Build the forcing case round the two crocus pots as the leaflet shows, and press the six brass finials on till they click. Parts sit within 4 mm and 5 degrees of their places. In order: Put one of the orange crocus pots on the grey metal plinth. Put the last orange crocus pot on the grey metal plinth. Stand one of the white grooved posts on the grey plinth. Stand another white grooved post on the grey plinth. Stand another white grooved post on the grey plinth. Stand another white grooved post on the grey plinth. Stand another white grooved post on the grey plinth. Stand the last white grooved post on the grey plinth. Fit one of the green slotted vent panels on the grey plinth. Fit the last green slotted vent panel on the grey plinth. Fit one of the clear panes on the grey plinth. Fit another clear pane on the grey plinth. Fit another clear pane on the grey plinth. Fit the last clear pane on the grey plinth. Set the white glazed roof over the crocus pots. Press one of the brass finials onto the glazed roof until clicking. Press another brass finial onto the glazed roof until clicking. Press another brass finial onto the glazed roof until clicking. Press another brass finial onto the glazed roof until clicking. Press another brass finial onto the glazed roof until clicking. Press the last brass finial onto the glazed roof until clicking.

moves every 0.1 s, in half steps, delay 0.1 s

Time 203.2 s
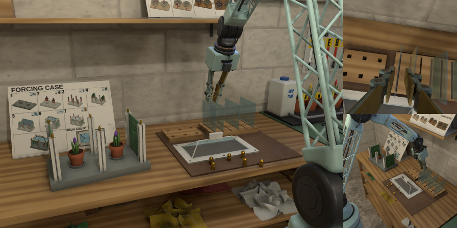C518 R547591581489594532594500535024e576445460

R494548516
R496532509
R499514504502500501500
hold
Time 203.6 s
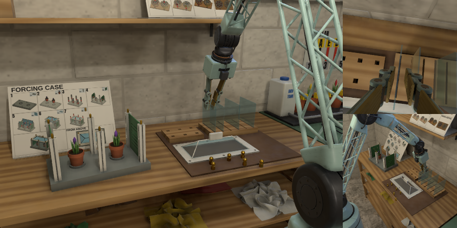C518 R546600584489594531594500534024e575448465

hold
hold
hold
R499500498500500500476
hold
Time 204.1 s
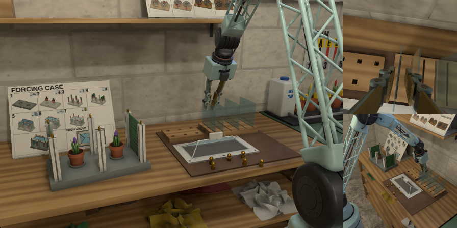C518 R546600584488594532594500534024e575448465

hold
hold
hold
hold
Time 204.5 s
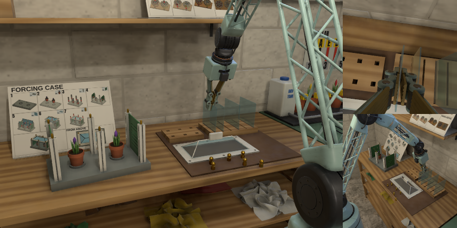C518 R546600584488594532594500534002e575448465

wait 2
R500486500
R500470500
R498442499
R493422498
R476406486500504500500
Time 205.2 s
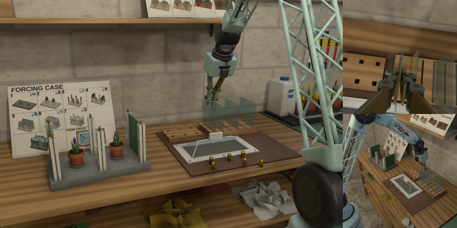C518 R546592583488594532594500534002e576445459

R458408476500510500500
R437418465499514498500
R424430456498518499500
R413444451498524501500
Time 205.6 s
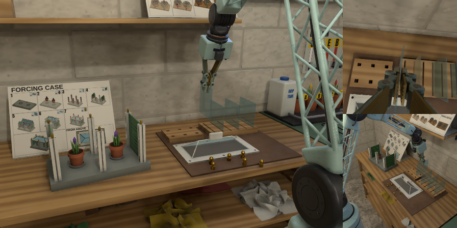C518 R536574578491594533596499527002e572440447

R408452448501528502500
R405460446501530502500
R407464444498532501500
R405470444496532501500
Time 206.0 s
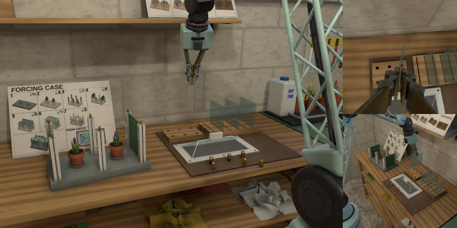C518 R518564567499593535600499505002e565438438

R405472444497532503500
R404474442499532502500
R404476441499532502500
R404478441498532501500
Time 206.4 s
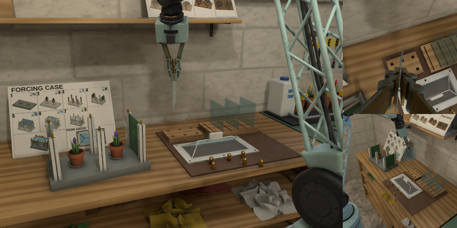C518 R498558555507594534598500481002e556439435

R406478442498532501500
R404478442496532501500
R402476441499532502500
R402480443499532502500
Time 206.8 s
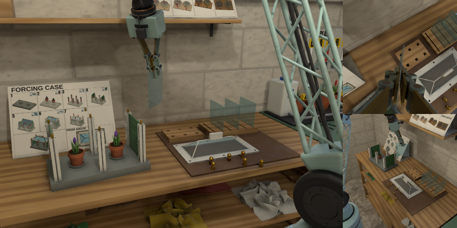C518 R478552543515594532591500459002e544442434

R402480443498532501500
R401482445496532501500
R399484448496534501500
R398484450498534501500
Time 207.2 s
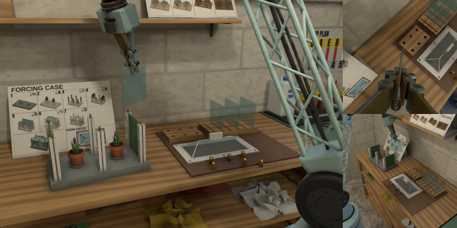C518 R458548531521594527579500438002e529448436

R396484451498532501500
R396486451500532500500
R397488453500532500500
R395494453498528501500
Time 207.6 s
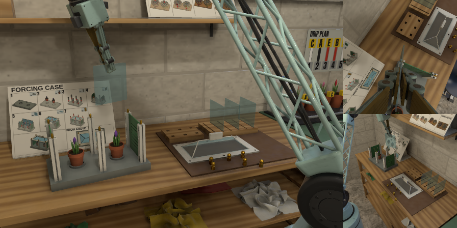C518 R437544520527594522562500421002e510459438

R395498455498524501500
R396508457498520501500
R402518459498516501500
R422536469500508500500
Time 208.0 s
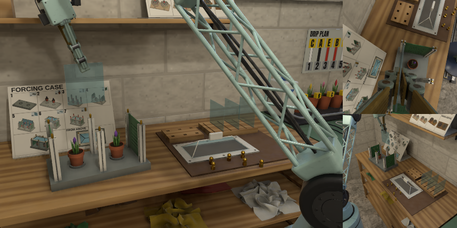C518 R415543511530594516547500412002e491474441

R445546479500504500500
R470546489
R489536499
R498518501
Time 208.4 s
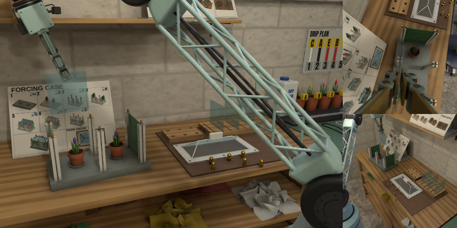C518 R405552507532593516544500410002e484480441

R501506502
R500500500
hold
hold
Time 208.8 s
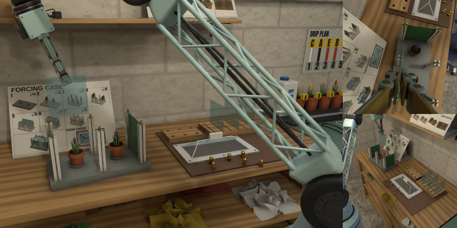C518 R405553507531594515544500410002e485479441

R500502500
R500506500
R500510500
R500512500
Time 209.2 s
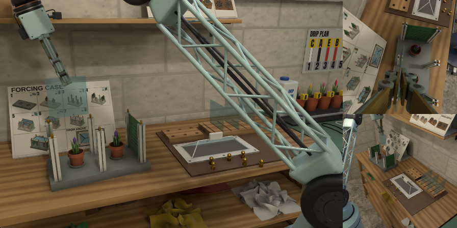C518 R405554507531594515545500410002e485479441

R500512500
R500512500
R500510500
R500510500
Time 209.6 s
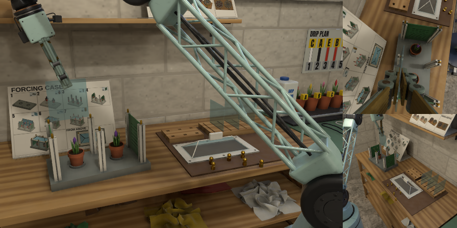C518 R405557507531594515545500410002e485479441

R500510500
R500512500
R500512500
R500510500
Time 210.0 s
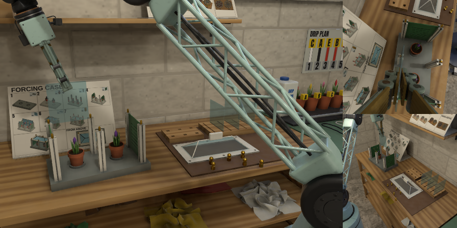C518 R405559507531594515545500410002e485479441

R500508500
hold
hold
hold
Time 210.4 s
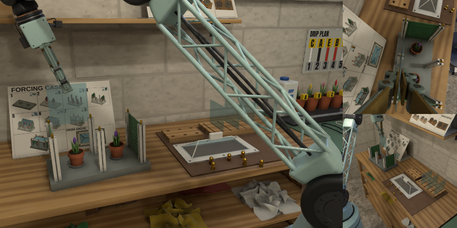C518 R405560507531594515545500410002e485479441

R500512500
R500528500
R500550500
R500566500
R500576500
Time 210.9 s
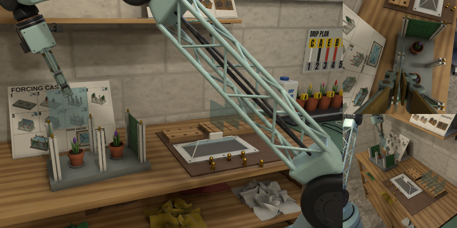C518 R405568507531594515544500410002e484480441

R500578500
R500576500
R500574500
R500566500
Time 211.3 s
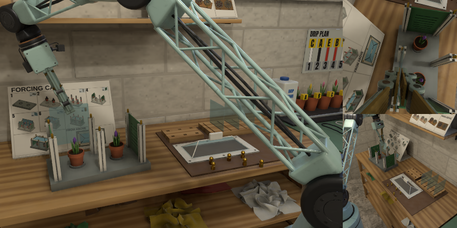C518 R405584507532594515544500410002e482482442

R500554500
R500538500
R500522500
R499510498
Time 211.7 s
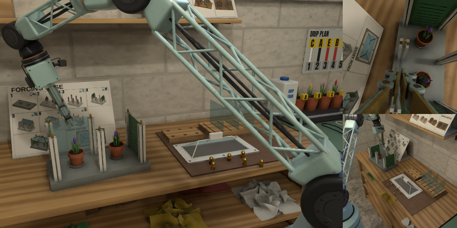C518 R405595507531594515545500410002e481484443

hold
hold
hold
R500500500500500500500
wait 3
R500500500500500500518
hold
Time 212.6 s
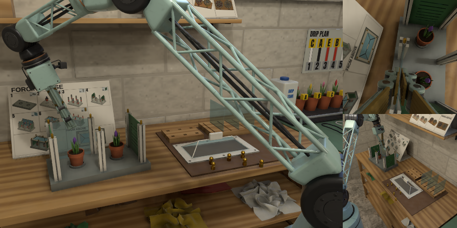C518 R405595507531594516545500410002e481484443

hold
hold
hold
hold
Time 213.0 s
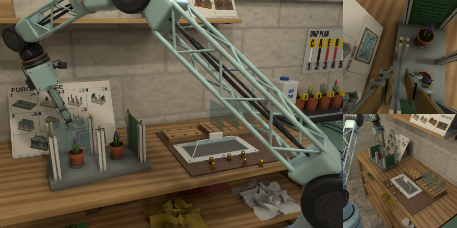C518 R405595507531594516545500410024e481484443

hold
hold
R500488500
R502472501
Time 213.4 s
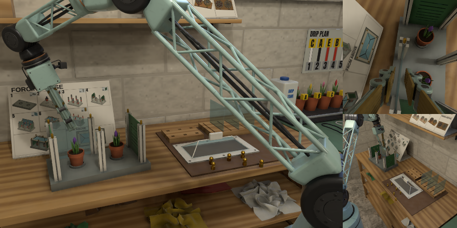C518 R405594507531594516545500410024e481484443

R510450506498500501500
R522438513498498501500
R546438525500496500500
R569444536500492500500
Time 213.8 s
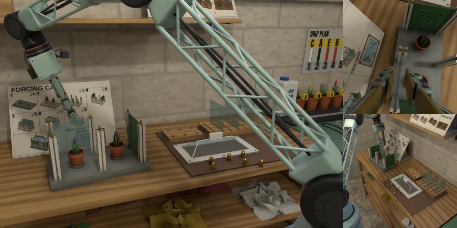C518 R410583509530594516546500411024e487478442

R586458546500486500500
R594470550500480500500
R599482553499474498500
R599488553499472498500
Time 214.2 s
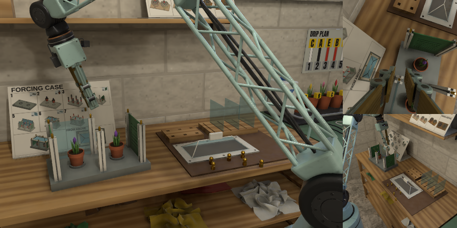C518 R429576520527594519558500418024e503465443

R599494553499470498500
R601496552502468499500
R603498552502468499500
R600498550502468499500
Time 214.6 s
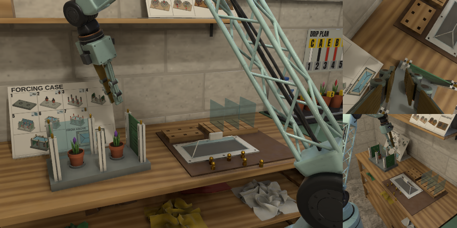C518 R450576530522594525575500434024e519455442

R600500550501468498500
R601500548501468498500
R601500548500468500500
R601500548500468500500
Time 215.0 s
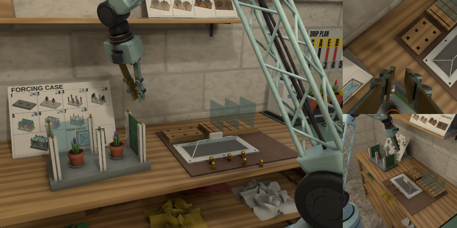C518 R471576541516594530588500453024e535447441

R603500547502468499500
R601500546502468499500
R603500545501468498500
R603500545501468498500
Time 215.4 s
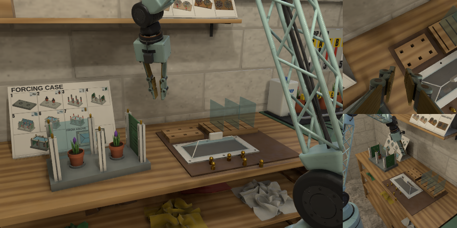C518 R492576550508594532597500475024e550442440

R603500545501468498500
R603500545502468499500
R603502545500470500500
R603502545501470498500
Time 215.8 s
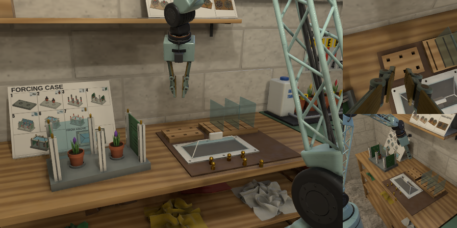C518 R514577560500594533600501499024e563439440

R601502546501468498500
R601504546501470498500
R603506547501472498500
R601510548501476498500
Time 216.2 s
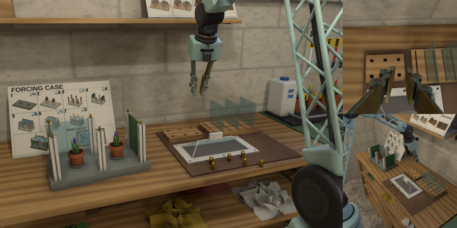C518 R535577569492594533598501522024e573439444

R598516549501480498500
R594524552501486498500
R577534548501490498500
R554540540
